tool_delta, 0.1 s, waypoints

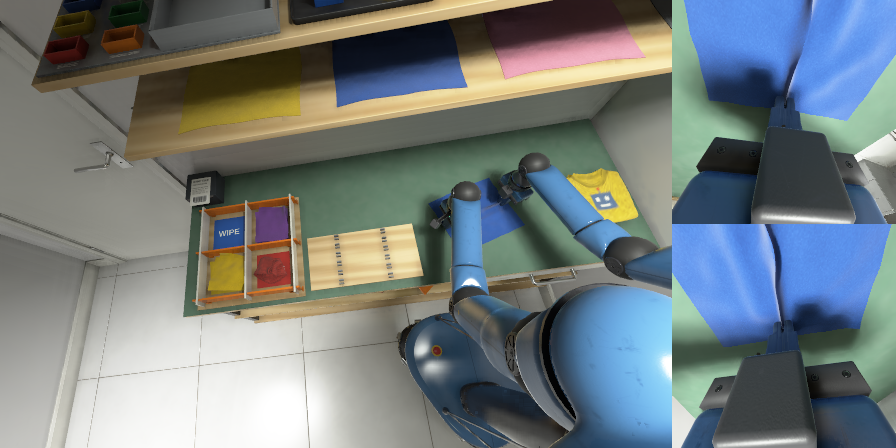R 477 1026 487, 0 100 0, -41 0 91, 3. L 278 1026 406, 0 100 0, 39 0 -92, 3. Base. Camera 1044, -10 92 38, 99 11 0

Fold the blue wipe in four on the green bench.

R503511473500500501499 L498500473500499501499 B500500500
